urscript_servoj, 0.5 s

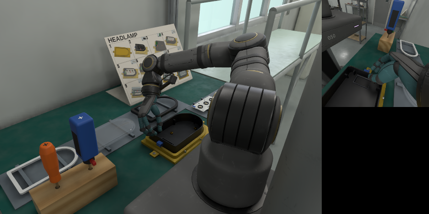R joints 74 80 70 92 -40 89 -66, 352 -98 63, -55 -4 -84, 8 99 -10, 13, tips 13 28 104, 17 52 105, 4 56 105. Torso joints 573. Base. Camera -59 343 507, 57 -64 -51, -74 -67 1
servoj([1.2869, 1.4046, 1.2276, 1.5989, -0.7009, 1.5465, -1.1499])
rq_move(214)
set_thumb([0.013, 0.028, 0.104])
set_index([0.017, 0.052, 0.105])
set_middle([0.004, 0.056, 0.105])
set_torso([0.573])
set_base([0.000, 0.000, 0.0000])

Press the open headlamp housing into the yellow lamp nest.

servoj([1.5735, 1.3295, 1.2684, 1.7889, -0.6768, 1.2882, -0.9613])
rq_move(212)
set_thumb([0.013, 0.026, 0.105])
set_middle([0.004, 0.053, 0.105])
set_base([0.000, 0.000, 0.0002])
